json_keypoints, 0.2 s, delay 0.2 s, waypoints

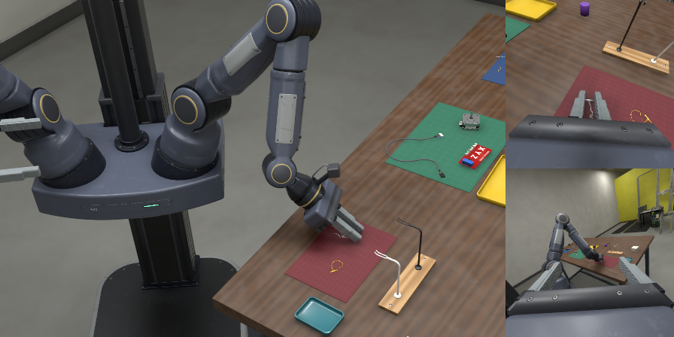R 394 -85 354, -14 99 -7, 97 12 -21, 110. L 337 526 17, 23 70 -67, 95 -31 0, 17. Camera 1515 361 1172, -78 -3 -63, 2 100 -8
{"right": {"points": [410.0, -203.5, 362.1, 330.5, -92.7, 367.3, 456.7, -77.2, 340.3]}, "left": {"points": [309.9, 441.7, 98.4, 354.9, 520.3, 17.5, 319.6, 531.7, 17.5]}}

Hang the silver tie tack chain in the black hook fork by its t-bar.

{"right": {"points": [409.9, -203.9, 362.3, 330.4, -93.1, 367.4, 456.6, -77.5, 340.5]}, "left": {"points": [311.9, 443.2, 128.4, 355.1, 522.3, 47.5, 323.0, 532.7, 47.5]}}
